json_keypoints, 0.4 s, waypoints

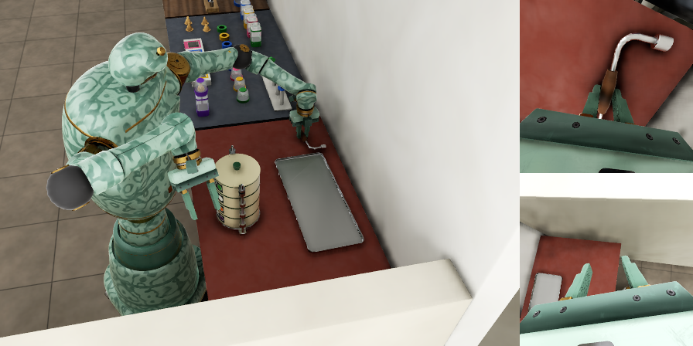R 406 -272 1184, 43 -37 -82, -65 -76 0, 54. L 475 534 796, 0 1 -100, 80 60 1, 23. Base. Camera 777 -999 2134, -21 67 -71, 95 32 2
{"right": {"points": [353.9, -228.4, 1283.3, 429.9, -244.1, 1184.5, 381.7, -300.7, 1184.4]}, "left": {"points": [475.2, 532.8, 916.3, 492.2, 546.9, 796.5, 458.0, 521.5, 796.2]}, "base": [0.0, 0.0, 0.000]}

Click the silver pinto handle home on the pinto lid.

{"right": {"points": [354.5, -229.2, 1283.7, 430.0, -244.2, 1184.5, 381.8, -300.7, 1184.2]}, "left": {"points": [474.9, 532.2, 926.8, 482.8, 539.9, 806.9, 466.9, 527.7, 806.7]}, "base": [0.3, -0.1, -0.001]}
